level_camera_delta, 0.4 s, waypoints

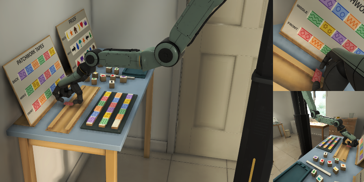R -292 752 1421, -1 100 0, -97 -1 25, 27, tips 22 24 129, 22 88 130, 8 52 90, -13 48 79. Base. Camera 1565, 1 43 90, 100 -3 0

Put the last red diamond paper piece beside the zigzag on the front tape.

R500507500500500500501t500500500i499500500m500500500r500500500 B500500500
